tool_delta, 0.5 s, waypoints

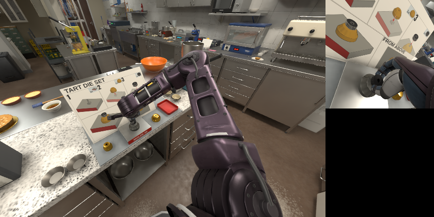R -160 442 406, 1 100 -1, -23 1 97, 22, tips 13 23 104, 20 58 105, 5 57 105, -8 35 47, -18 34 43. Base. Head -43 41. Camera 534, 0 65 76, 100 0 0

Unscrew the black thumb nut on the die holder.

R499500499499500386485t501526489i498486495m500488495r499501500l500501500 B500500500
